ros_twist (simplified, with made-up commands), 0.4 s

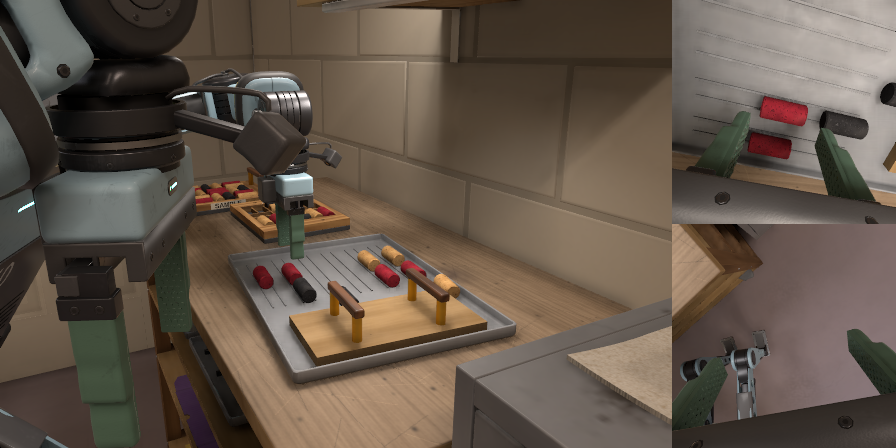R 403 -364 192, 0 0 -100, 0 -100 0, 110. L 453 194 68, 0 -1 -100, 34 -94 1, 60. Base. Camera 510 -666 369, 2 95 -30, 100 -3 -2

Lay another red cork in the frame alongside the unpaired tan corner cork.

right_twist: {linear: {x: 0.000, y: 0.000, z: 0.000}, angular: {x: 0.00, y: 0.00, z: 0.00}}
right_gripper: {position: 0.110}
left_twist: {linear: {x: 0.000, y: 0.001, z: -0.080}, angular: {x: 0.00, y: 0.00, z: -0.03}}
left_gripper: {position: 0.060}
cmd_vel: {linear: {x: 0.000, y: 0.000}, angular: {z: 0.000}}
